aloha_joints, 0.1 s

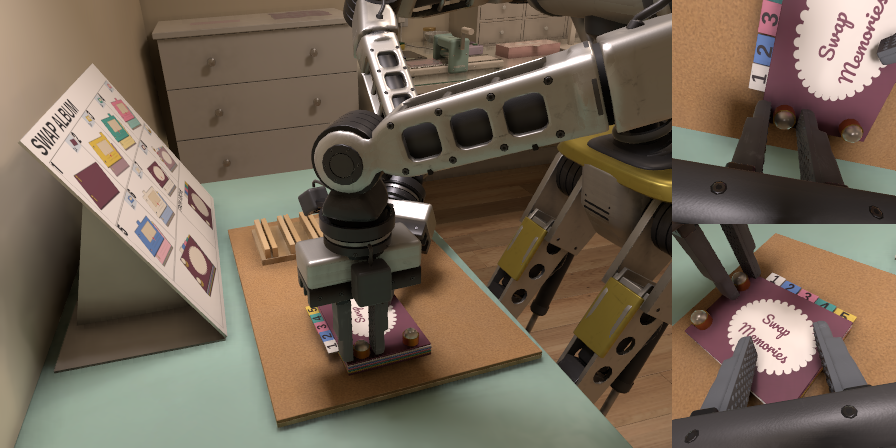R joints 88 -3 -129 85 3 -34 -67, 488 165 41, 57 63 -53, 74 -67 0, 48. L joints 87 40 -107 76 -88 71 127, 522 257 41, 0 0 -100, -100 -2 0, 23. Torso joints 383. Base. Camera 651 676 404, -23 -86 -45, -96 28 -5
[1.526, 0.701, -1.871, 1.328, -1.528, 1.244, 2.220, 0.21, 1.532, -0.061, -2.253, 1.479, 0.048, -0.585, -1.169, 0.44, 0.383, 0.000, 0.000, 0.000]

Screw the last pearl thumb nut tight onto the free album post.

[1.519, 0.700, -1.861, 1.323, -1.534, 1.248, 2.125, 0.03, 1.526, -0.077, -2.272, 1.460, 0.076, -0.566, -1.176, 0.44, 0.382, 0.000, 0.000, 0.000]
